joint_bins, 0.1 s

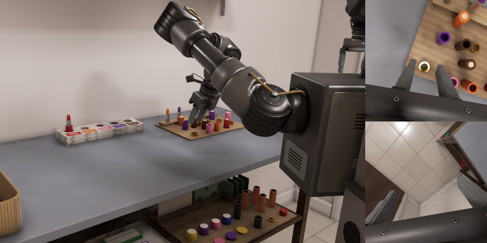R joints 141 16 -141 69 -84 55 122, 572 -312 263, 0 0 -100, 0 100 0, 110. L joints 127 33 -127 117 -74 -1 25, 540 327 70, 32 25 -91, 62 -79 0, 38. Torso joints 549. Base. Camera -761 623 460, 94 -18 -29, -17 -98 5

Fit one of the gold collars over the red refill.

128 128 128 128 128 128 128 255 125 128 128 128 129 125 129 87 128 128 128 128
